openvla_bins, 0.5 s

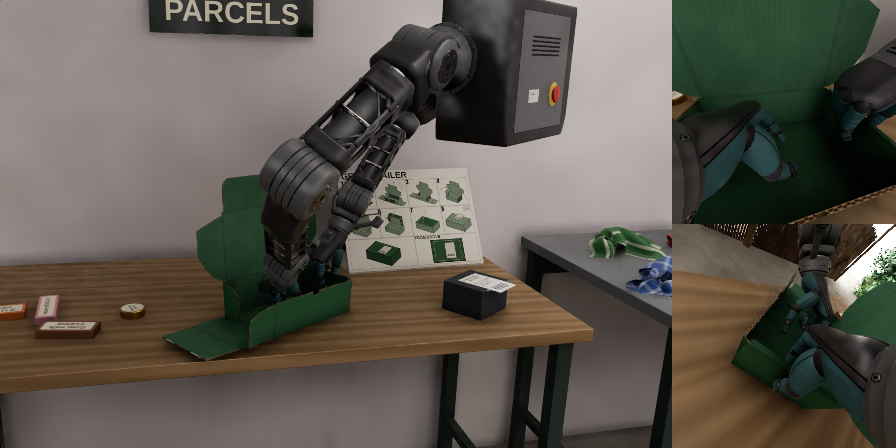R -25 149 1605, -5 94 35, -69 22 -69, 1, tips 16 33 125, 17 53 123, 7 45 57, -10 43 55. L -103 182 1533, 35 71 62, 75 18 -64, 23, tips 15 -21 125, 15 -73 125, 6 -44 74, -10 -40 66. Base. Camera 597, 3 -97 -25

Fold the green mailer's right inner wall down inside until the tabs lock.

129 133 130 128 128 128 0 127 127 129 128 129 128 128 128 128 128 128 128 128 128 128 128 128 128 61 128 128 128 128 128 128 128 128 128 128 128 128 128 128 128
